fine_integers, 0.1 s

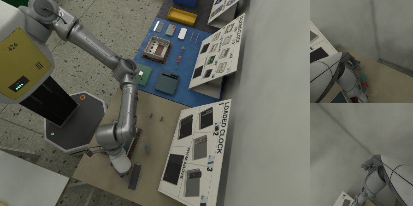R 484 -344 1195, 80 59 -14, 58 -81 -6, 104, tips 9 -10 133, 25 112 135, 7 113 135, -11 113 131. L 627 -148 802, -9 -25 -96, -94 34 0, 32, tips 14 -17 124, 17 -84 125, 7 -47 80, -11 -43 71. Camera 733 -98 1585, -14 39 -91, 88 46 7
48411,-34378,119549,-19991,-5871,-17008,10370,877,-986,13311,2489,11223,13493,653,11267,13535,-1138,11306,13135,62674,-14822,80246,16721,-23796,2284,3246,1404,-1705,12375,1656,-8448,12512,656,-4694,8007,-1060,-4313,7097

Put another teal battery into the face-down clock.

48422,-34344,119550,-19989,-5889,-17020,10370,878,-985,13311,2491,11221,13493,655,11266,13535,-1140,11305,13136,62534,-14929,79020,16728,-23787,2305,3279,1341,-1648,12424,1657,-8452,12508,658,-4687,7946,-1062,-4311,7106
